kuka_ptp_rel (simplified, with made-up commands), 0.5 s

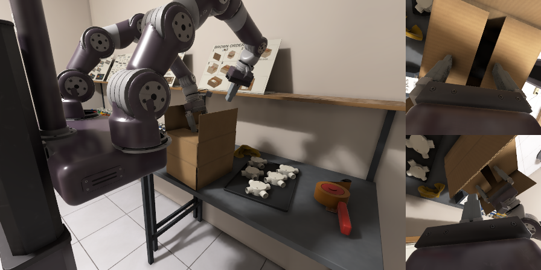R joints 4 31 8 75 -152 -69 110, 531 -121 365, 0 44 -90, -82 51 25, 0. L joints -15 32 22 85 -146 -38 -99, 488 -5 222, 3 -37 -93, -100 -5 -1, 94. Torso joints 790. Base. Camera -171 -557 456, 74 60 -30, 64 -77 2

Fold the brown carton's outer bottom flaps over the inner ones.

R: PTP_REL {A1 6.05, A2 -2.59, A3 2.58, A4 3.19, A5 2.53, A6 -1.37, A7 -27.72}
R: GRIP(0.4)
